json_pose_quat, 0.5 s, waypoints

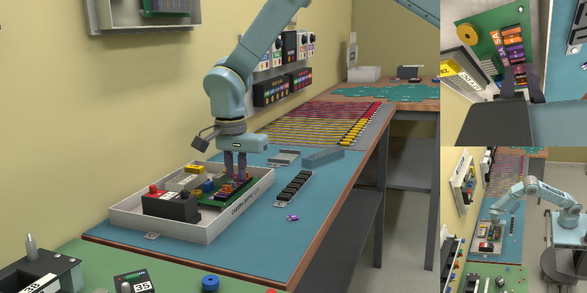R 611 119 50, 0 0 -100, -100 2 0, 17. Base. Camera 230 855 342, 47 -84 -27, -88 -47 -6
{"arm": {"position": [0.611, 0.119, 0.050], "rotation": [0.003, -0.699, 0.715, 0.000], "gripper": 0.017}, "base": [0.000, 0.000, 0.000]}

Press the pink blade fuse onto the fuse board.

{"arm": {"position": [0.612, 0.118, 0.034], "rotation": [0.002, -0.703, 0.712, 0.000], "gripper": 0.000}, "base": [0.000, -0.001, 0.000]}
